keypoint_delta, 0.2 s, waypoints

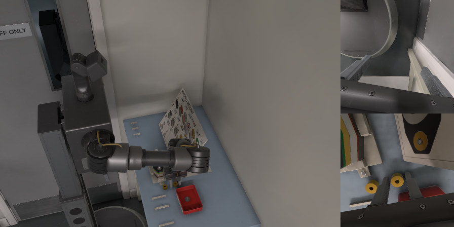R 11 1514 1082, 0 100 0, 97 0 25, 34. L -410 1793 1380, 9 100 2, -5 -2 100, 110. Camera 2381, -1 68 73, 100 1 0

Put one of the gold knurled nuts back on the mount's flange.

R500500500520500505480500495 L500500500
